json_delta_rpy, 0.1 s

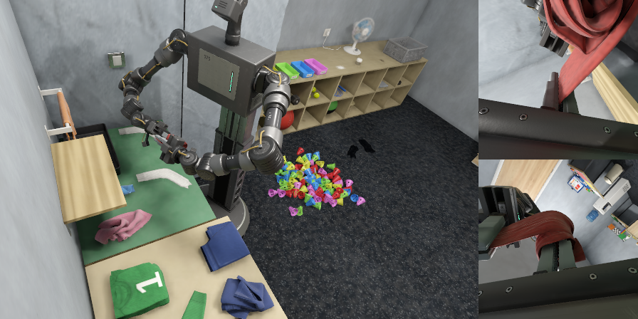R 391 -12 1151, 0 100 0, -63 0 -77, 5. L 466 -35 1198, -15 -99 -9, 58 -1 -82, 3. Base. Camera 1138 690 2058, -65 -32 -69, -56 81 15

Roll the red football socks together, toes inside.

{"right": {"position": {"x": -0.3, "y": -0.9, "z": 0.1}, "rotation": {"roll": 0.1, "pitch": -0.4, "yaw": 0.0}, "grip": 0.00}, "left": {"position": {"x": -3.5, "y": -0.1, "z": 3.9}, "rotation": {"roll": 0.0, "pitch": -3.4, "yaw": 0.0}, "grip": 0.00}}
